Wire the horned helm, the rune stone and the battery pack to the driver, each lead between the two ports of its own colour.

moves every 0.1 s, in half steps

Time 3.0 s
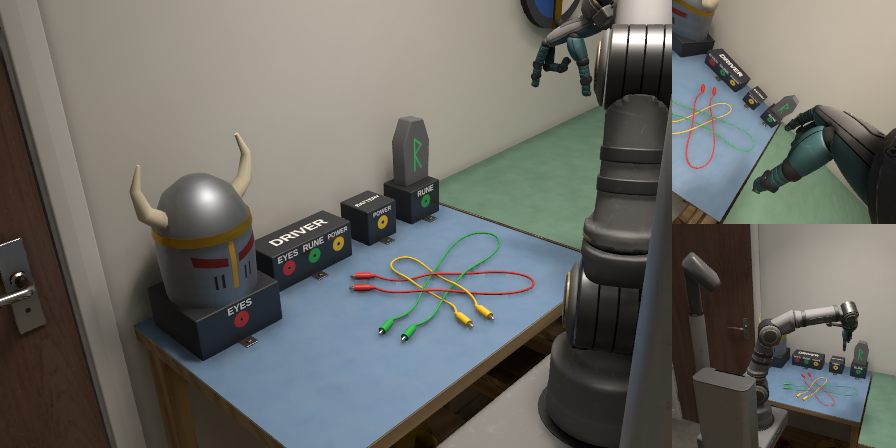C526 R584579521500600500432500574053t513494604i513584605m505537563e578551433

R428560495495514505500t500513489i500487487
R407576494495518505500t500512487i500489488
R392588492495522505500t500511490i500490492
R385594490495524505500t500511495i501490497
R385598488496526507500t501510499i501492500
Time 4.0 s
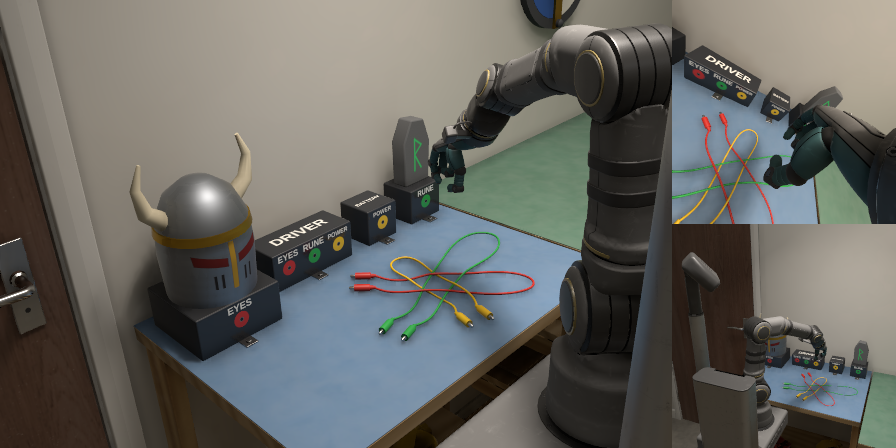C526 R536621517488599495464500593016t514518591i514558592m505537563e571549423

R390604491497532511500t500506498i501494498m500500499
R396600491497532511500t500501500i500499500
R405592493497530513500t500504498i501495498
R415584494499530513500t500500501i500502501m500500501
R428580495499532513500
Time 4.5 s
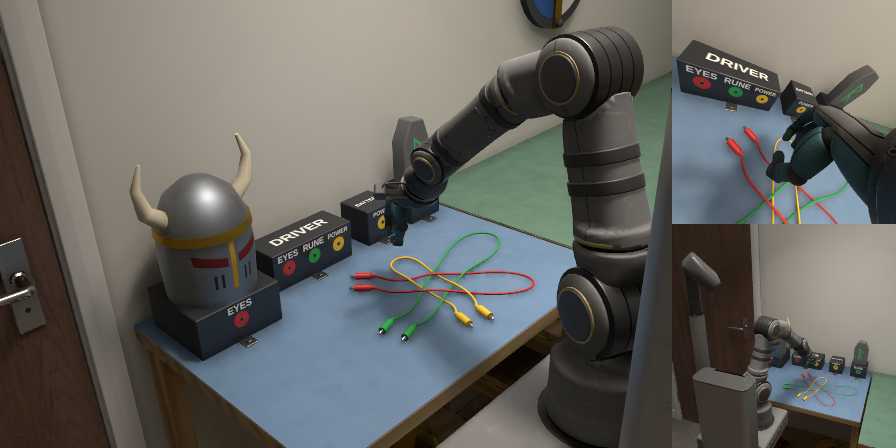C526 R514643515478598496487501599010t514523590i515555591m505536562e566552436

R441576496499534513500t500498501
R458560497499530513500
R473540499503524510500
R486520502
hold
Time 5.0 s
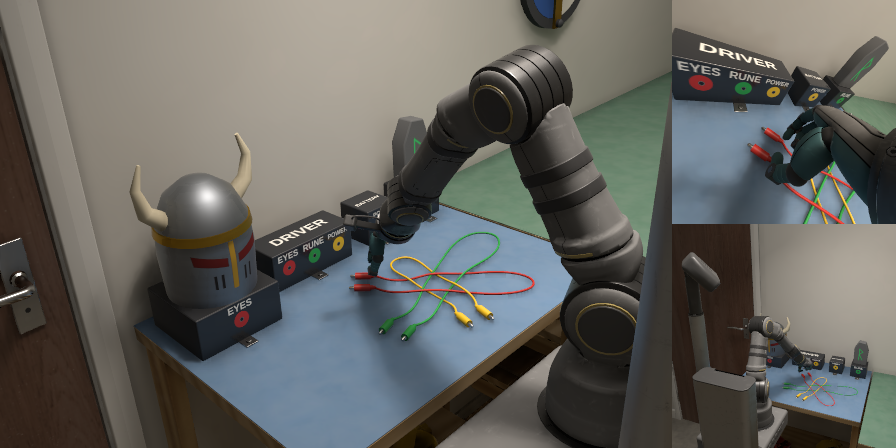C526 R506654514471596501504500600013t514522591i515557592m505536563e548557436

R499500502501504502500
hold
R501500502
hold
hold
hold
